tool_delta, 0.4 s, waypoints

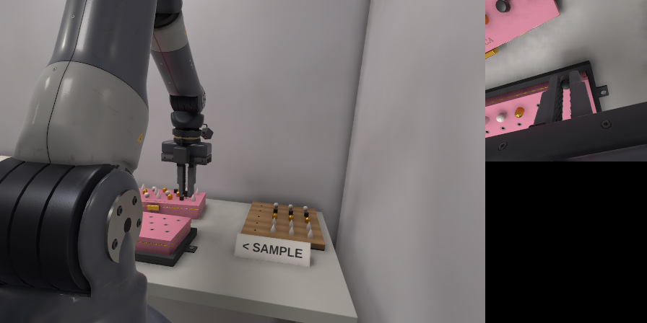R -127 208 646, 1 100 1, 99 0 -17, 11. Base. Camera 1174, 1 19 98, 100 -6 0

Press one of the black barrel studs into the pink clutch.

R448439507501500500489 B500500500
